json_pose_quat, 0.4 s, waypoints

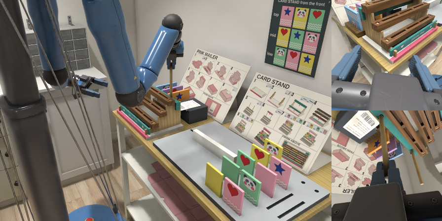R 492 -47 295, 32 39 -87, -77 64 0, 10. L 332 312 119, 60 -76 -25, -80 -57 -19, 94. Base. Camera -318 -932 666, 59 67 -44, 75 -66 -1
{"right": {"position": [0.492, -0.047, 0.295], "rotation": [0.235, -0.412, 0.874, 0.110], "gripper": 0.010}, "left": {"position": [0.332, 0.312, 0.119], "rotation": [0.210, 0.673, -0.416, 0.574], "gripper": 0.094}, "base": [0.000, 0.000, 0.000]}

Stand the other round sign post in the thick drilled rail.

{"right": {"position": [0.493, -0.047, 0.285], "gripper": 0.007}}
